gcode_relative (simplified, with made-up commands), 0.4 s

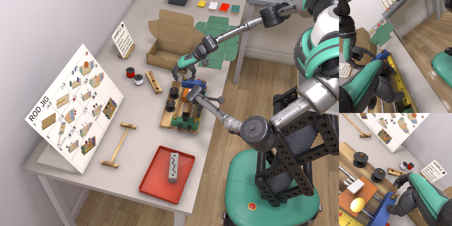R 538 -119 71, 0 0 -100, 99 17 0, 57, tips 15 10 124, 24 82 126, 6 83 126, -10 41 66, -21 39 59. L 431 39 45, 0 0 -100, 0 100 0, 37, tips 15 -11 124, 15 -83 125, 6 -43 74, -10 -40 66, -21 -39 60. Base. Camera 336 1060 1157, 15 -65 -75, -97 -23 1

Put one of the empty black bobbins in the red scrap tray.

T1 G91 G1 X0.1 Y0.0 Z0.3 A0.0 B0.0 C0.0 S56.9
T1 M100 (thumb) -0.2 0.9 0.0
T2 G91 G1 X8.2 Y0.7 Z31.4 A-0.2 B1.3 C5.6 S37.2
T2 M100 (thumb) -1.2 1.3 0.0
